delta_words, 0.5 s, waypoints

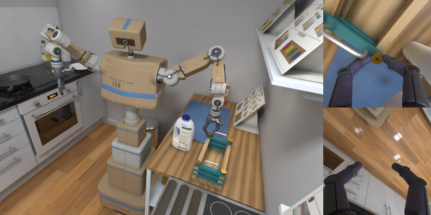R -558 505 1015, 0 100 0, 32 0 -95, 62, tips 0 -40 146, 0 39 147. L 359 708 941, 0 100 -1, -97 0 -25, 20, tips 0 18 145, 0 -18 146. Base. Camera 837, 4 50 87, 100 -7 0

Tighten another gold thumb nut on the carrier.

R right 0t500500500i500500500 L right 0 ccw 62 open 6t500503500i500497500 B500500500
